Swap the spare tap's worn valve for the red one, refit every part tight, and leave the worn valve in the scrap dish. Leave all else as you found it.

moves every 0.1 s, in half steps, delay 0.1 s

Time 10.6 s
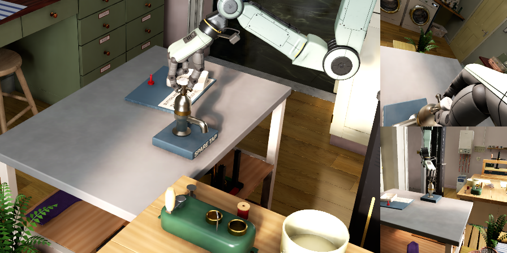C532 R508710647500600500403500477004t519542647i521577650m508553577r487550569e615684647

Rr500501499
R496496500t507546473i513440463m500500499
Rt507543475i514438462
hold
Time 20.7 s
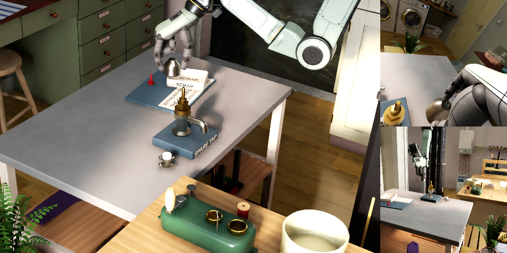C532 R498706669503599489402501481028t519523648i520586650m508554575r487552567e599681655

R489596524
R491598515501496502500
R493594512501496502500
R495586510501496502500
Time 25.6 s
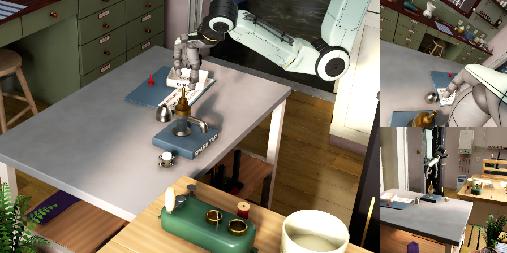C532 R509704647494600497456500590042t519514649i519598650m508552590r487549579e605683641

R500554500500496500500t500509500i500492500
R500558500t500510500i500490500
R500554500500498500500t500504500i500495500
R497544499t500503500i500495500
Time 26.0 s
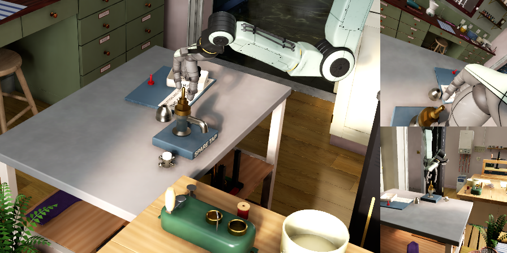C532 R508715647495600497454500589029t519522649i519590650m508552590r487549579e609684642

R500534500t500503500
R500524500t500499500i500498500
R500512500t501504499i501494499m500500499r500500499
Rt500501500i500499500m500501500r500500501
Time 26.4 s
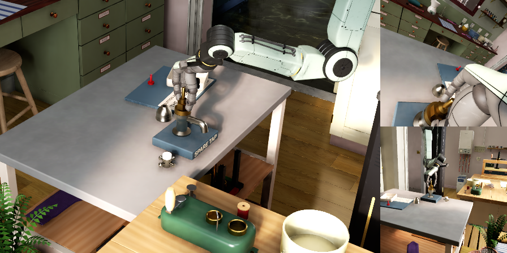C532 R508723647495600497454500589024t519525649i520585650m508552590r487549579e611684643

Rt500502500i500498500r500500501
R500500500i500502500m500500501
Rt500501500i500498500
Rt500504500i500495500
R500500500500498500500t500505500i500496500
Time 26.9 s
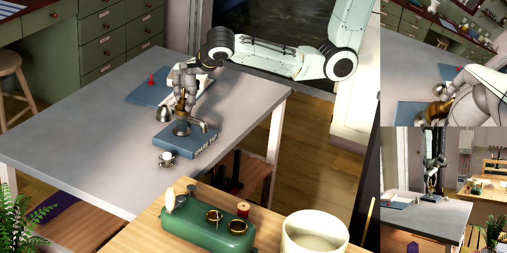C532 R508723647495600497454500589021t519527649i520583650m508552590r487549580e611684643

Ri501495500
Rt500501500i500498500
Rt502521494i504478493m500500498r500500498
Rt505542483i508459481m500499496r500500496
Rt507555471i511447468
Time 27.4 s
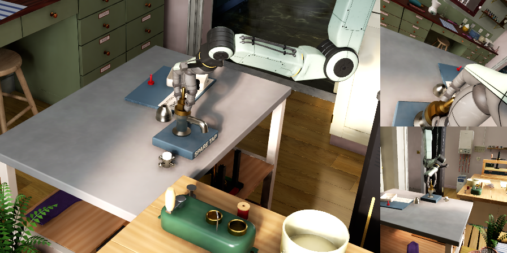C532 R508724647495600497453500588014t520532648i521578650m508552589r487549579e611684643

R500498500500498500500i511448469m500500496r500500496
R500498500500492500500t508554471i512447468m500500496r500500497
R499498503500486500500t508553472m500500496r500500497
R498498504498476501500t507551473m500500496r500500497
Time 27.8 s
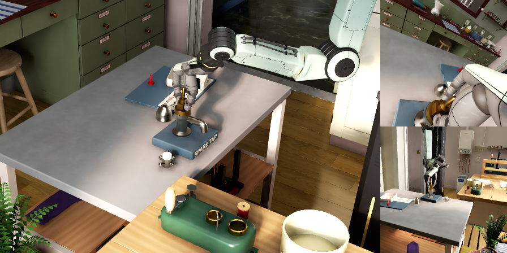C532 R508724646495600497449500586012t520535647i520580649m508552583r487549574e612684643

R496498505498466501500
R495498503500454500500m500500496r500501497
R494498502501446502500
R494496502499442503500m500501497r500501497
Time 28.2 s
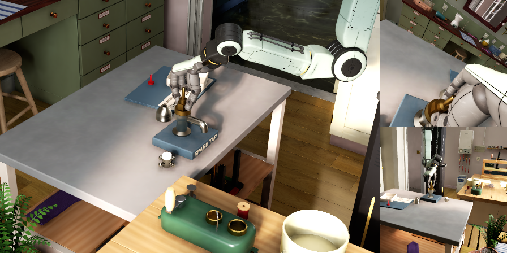C532 R509724647497600496427501568011t525535648i520580649m508552579r487549570e618684645

R493496500498440501500
R493498500498440501500t500550473i512444468m500502498r500501498
R493498500499440503500
R493496500499442503500
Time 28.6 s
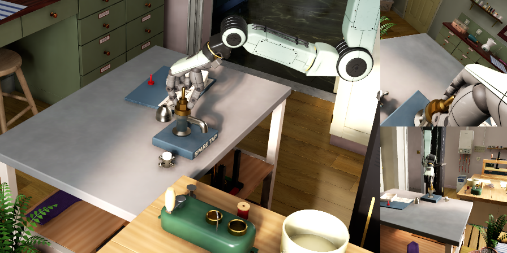C532 R508724647499600495405501530012t522536648i520580649m508554576r487550568e623685646

R494498502498442501500
R494498502498442501500
R493496500500442500500
R493498500500440500500
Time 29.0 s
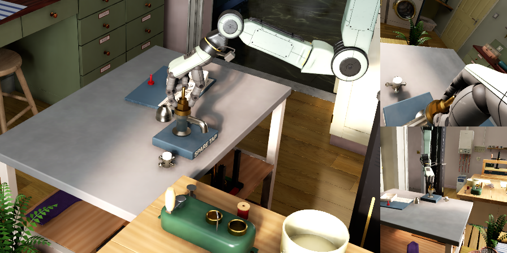C532 R508724647501600494401500487012t519536647i520581649m508554575r487551567e621685646

R494498499498434501500
R494498499499428498500
R493498497499424498500
R493498497500416500500
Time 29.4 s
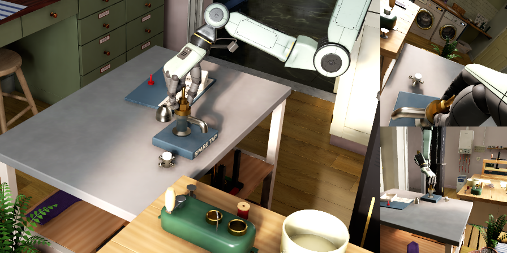C532 R508724647504600496420500440012t519536647i520581649m508554575r487551567e610684649

R495498496500412500500
R497498495499410498500
R497496495499418498500
R498496494499438498500
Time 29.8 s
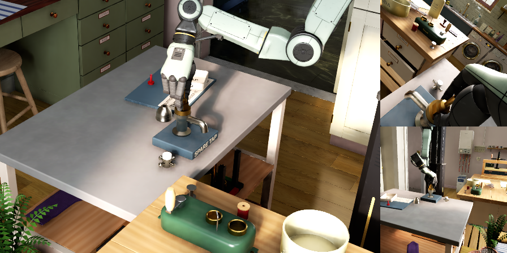C532 R507724647505600499474500404012t518536647i520581649m508554575r487551567e592679655

R500496496499460498500
R500496496
hold
R500496496500498500500
